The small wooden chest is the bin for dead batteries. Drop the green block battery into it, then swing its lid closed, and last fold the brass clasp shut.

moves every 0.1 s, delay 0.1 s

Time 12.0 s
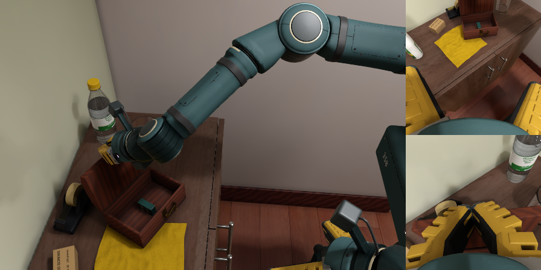C546 R447658399433560544555500584000e546595418 L534621316440560553574515566087e615525285

R520500487501500501500
R525502483e502490504
R531507479501500501500
R533512478501500501500
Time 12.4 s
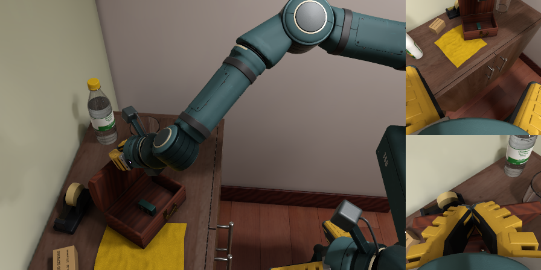C546 R455657394432558545555500584000e547591419 L534621316440560553574515566087e615525285

R534520477503500503500
R533526479504500506500
R529532481506500508500
R525533483507500510500
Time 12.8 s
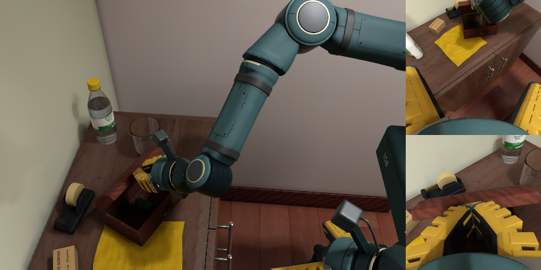C546 R469664385428551547555500584000e547589417 L534621316440560553574515566087e615525285

R522533485508500511500
R519534487507500512500
R512527492505500509500
hold
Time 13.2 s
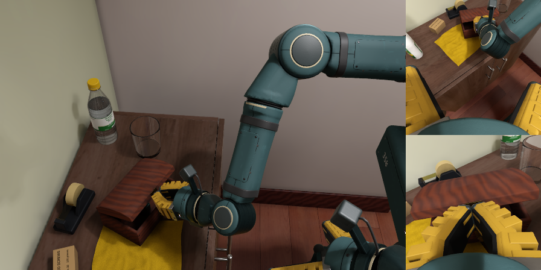C546 R477678379421535551554500584000e545600408 L534621316440560553574515566087e615525285

R500502500501501501500
hold
hold
R502504499500499499539
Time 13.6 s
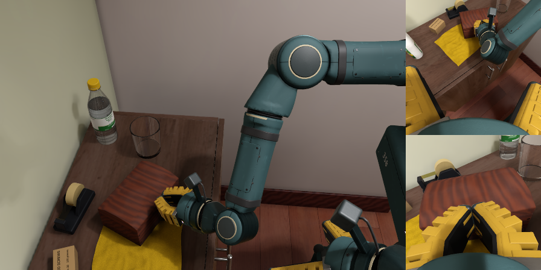C546 R478680379421532552555500583000e544603405 L534621316440560553574515566087e616525285

R505508498499498499500
R508515497499497498500
R509519496498497497500
R507517497498497497500
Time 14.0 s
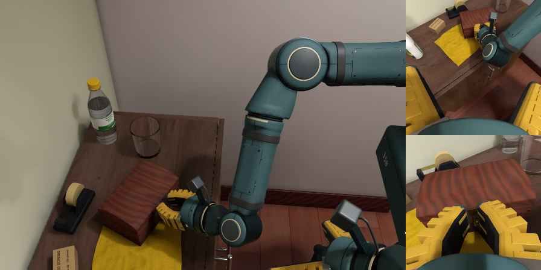C546 R481685378420535549552500585036e544606405 L534621316440560553574515566087e615525285

R504512499499497498500
R502506500
R501503500
hold
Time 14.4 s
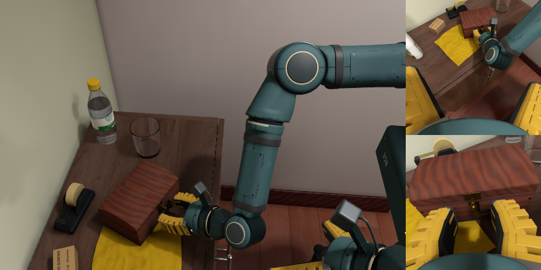C546 R482688377420537547550500587041e544607406 L534621316440560553574515566087e615525285

hold
R501504501498500497500
R503509503496500495500
R506517505494500490500
R507523507492500487500
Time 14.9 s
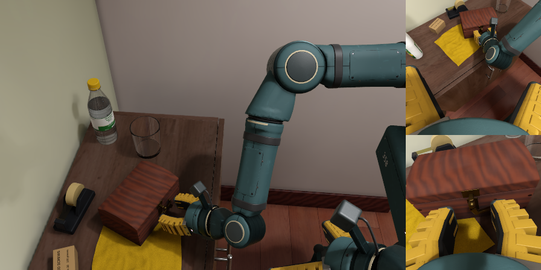C546 R482690378421541546550500587041e544607407 L534621316440560553574515566087e615525285

R502522509492500487500
R496517510494500491500
R490511509496500495500
R488505507
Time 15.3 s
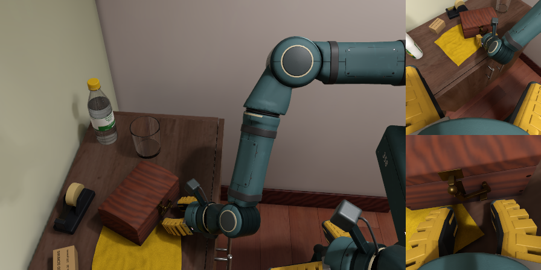C546 R483698381429557541550501586041e544609413 L534621316440560553574515566087e615525285

R490496503500499500500
R495491499502499502500
R498488497503500504500
R498487497503500506500
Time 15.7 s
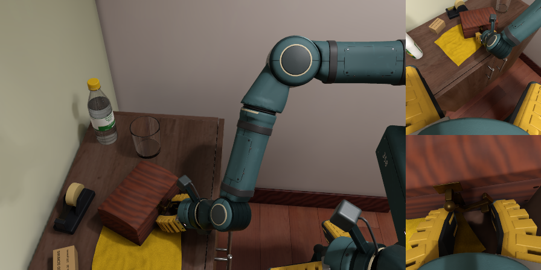C546 R479697383429557540550501587041e544609414 L534621316440560553574515566087e615525285

R497487497503500507500
R497488496504500507500
R497490494504500506500
R497493494503500505488
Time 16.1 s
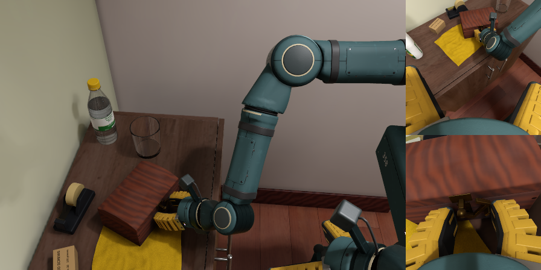C546 R478692381424548543550501587041e544608411 L534621316440560553574515566087e615525285

R498497500502500503500
R500500505
R500501506
R500501503
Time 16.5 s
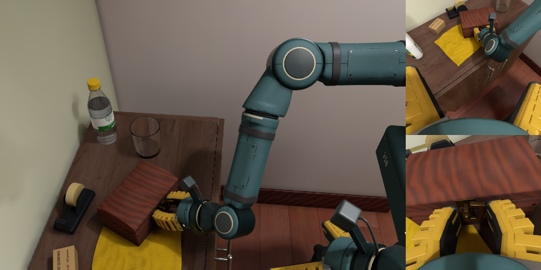C546 R478691381422545544550501587030e544608410 L534621316440560553574515566087e615525285

hold
R500500500500500501470
hold
hold
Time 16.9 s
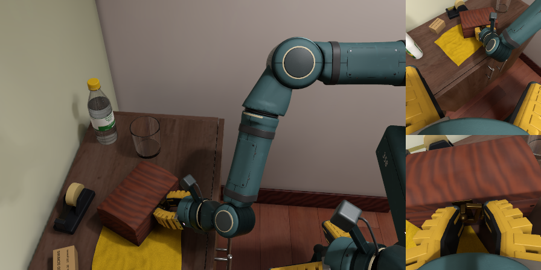C546 R478691382422544544549501587024e544608411 L534621316440560553574515566087e615525285

hold
R500502501500500499500
R500502501505500496500
R500502502510500493500
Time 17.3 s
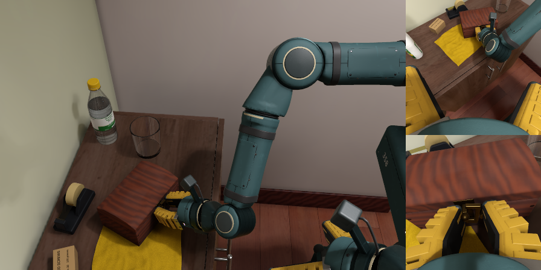C546 R478691382422544545550499587021e544608409 L534621316440560553574515566087e615525285

R500503502513500492500
R501503502513500492500
R501503501508500494500
hold
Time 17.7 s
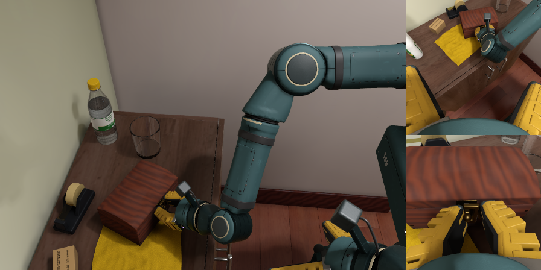C546 R478690382426543552549480585016e544608405 L534621316440560553574515566087e615525285

hold
hold
R501502501496500502500
R500501500493500503523
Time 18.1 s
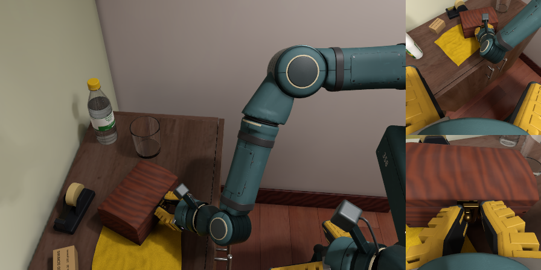C546 R478690382427543553548476584015e544608405 L534621316440560553574515566087e615525285

R500501500494501503500
hold
hold
R501502500498500500500
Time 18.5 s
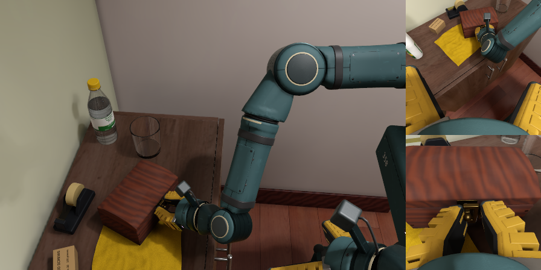C546 R478690382426543552549482585015e544608406 L534621316440560553574515566087e615525285

hold
hold
R503499498499500500500
R508497495498500500527
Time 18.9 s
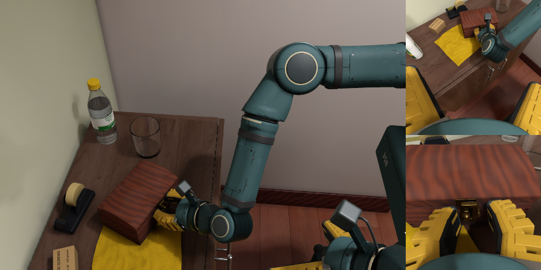C546 R478691382426544551549483586033e544608406 L534621316440560553574515566087e615525285

R516493491496500500500
R523488487494500500500
R527478485492501500500
R528471484491501500500
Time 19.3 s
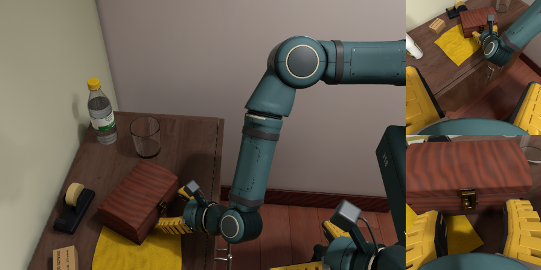C546 R485687378426547548549489587061e545601409 L534621316440560553574515566087e615525285

R524470486492501500500
R520475489494500500500
R514481492496500500500
R508489495497501500500
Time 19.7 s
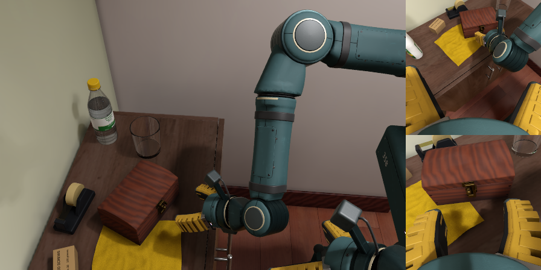C546 R494677373426552543549498587061e546594411 L534621316440560553574515566087e615525285

R504495497
hold
hold
hold
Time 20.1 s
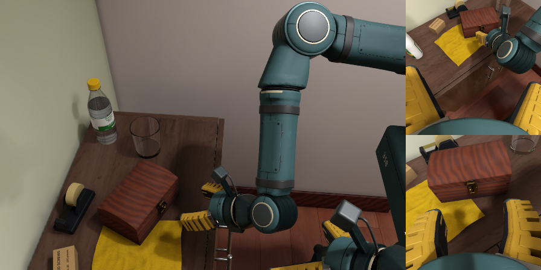C546 R496674371426553543550500587061e546591412 L534621316440560553574515566087e615525285

hold
hold
hold
hold
